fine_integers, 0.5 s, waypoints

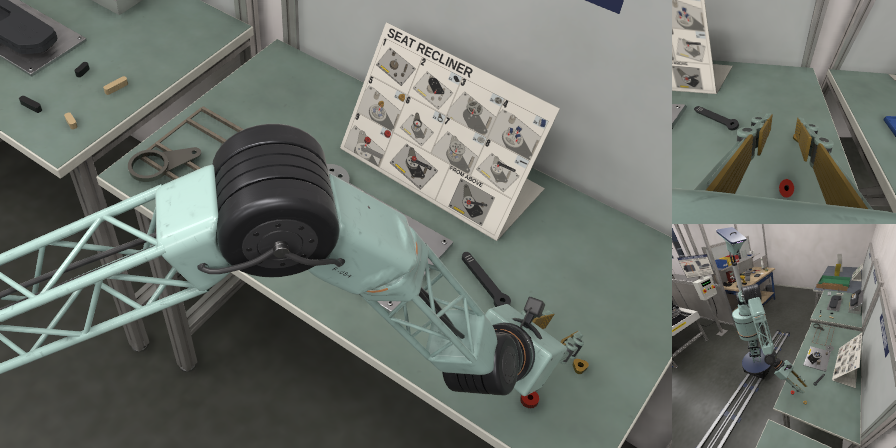R 509 -967 1001, 64 -45 -63, -58 -81 -1, 48. Base. Camera -339 -709 2242, 63 10 -77, 16 -99 0
50911,-96696,100056,24993,-8057,11995,4796,0,0,0

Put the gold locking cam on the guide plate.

48541,-100714,96028,24332,-8276,12347,4884,9,10,-2
